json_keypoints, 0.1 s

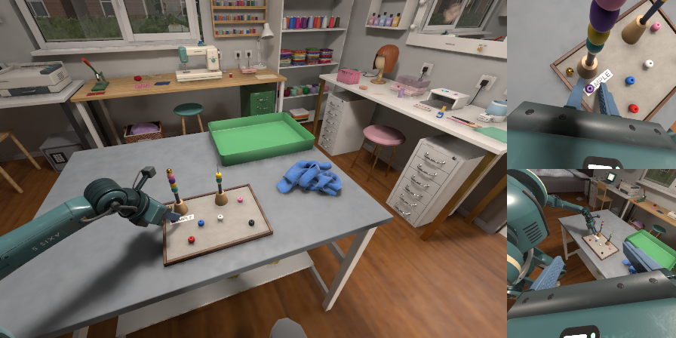R 295 -256 434, 21 90 -38, 93 -6 37, 110. L 489 307 44, 52 -23 -82, -40 -92 1, 27. Base. Camera 115 12 524, 79 11 -61, 14 -99 0
{"right": {"points": [269.6, -364.1, 479.1, 234.3, -252.1, 409.6, 354.9, -259.8, 457.5]}, "left": {"points": [427.0, 335.4, 143.0, 479.5, 285.9, 44.3, 498.3, 329.0, 43.8]}, "base": [0.0, 0.0, 0.000]}

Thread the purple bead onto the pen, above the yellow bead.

{"left": {"points": [426.9, 336.3, 131.0, 479.4, 286.9, 32.2, 498.2, 330.0, 31.8]}}
